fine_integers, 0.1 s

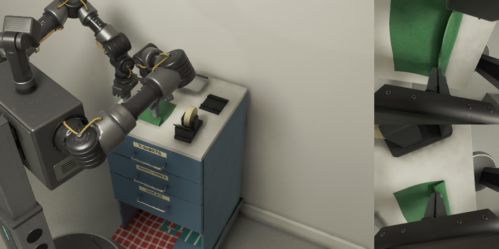R 510 -43 36, 0 0 -100, -96 -27 0, 2. L 473 86 38, 0 0 -100, -96 -28 0, 2. Base. Camera -454 -1250 1441, 50 53 -69, 71 -70 -2
51011,-4320,3599,25061,-18911,-29,177,47282,8551,3753,25064,-18871,4,190,0,0,0

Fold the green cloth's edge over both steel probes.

51787,-4131,3080,25084,-18913,-2,531,48054,8732,3135,25138,-18917,-1,529,-4,0,4
